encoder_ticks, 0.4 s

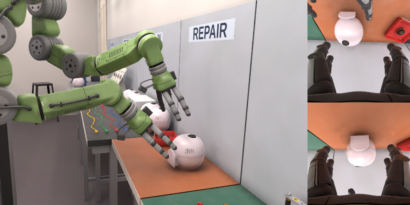R joints -15 -33 19 112 150 64 90, 461 -141 96, 71 1 -71, -2 100 0, 126, tips 18 -74 147, 18 74 147, -18 74 146, -18 -75 147. L joints -41 -4 60 56 126 115 91, 521 -89 197, 41 1 -91, -4 100 -1, 126, tips 19 74 146, 18 -73 147, -18 -74 147, -18 74 147. Torso joints 791. Base. Camera 191 -974 402, 27 94 -19, 96 -27 2
1875,1667,2270,3326,3756,2778,3071,126,18,-74,147,18,74,147,-18,74,146,-18,-75,147,1587,2002,2734,2683,3483,3352,3088,126,19,74,146,18,-73,147,-18,-74,147,-18,74,147,791,0,0,2048

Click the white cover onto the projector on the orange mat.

1873,1664,2271,3330,3754,2781,3071,126,18,-73,147,18,73,147,-18,74,146,-18,-74,147,1586,2000,2733,2685,3484,3351,3089,126,19,74,146,18,-73,147,-18,-73,147,-18,74,147,791,0,0,2048
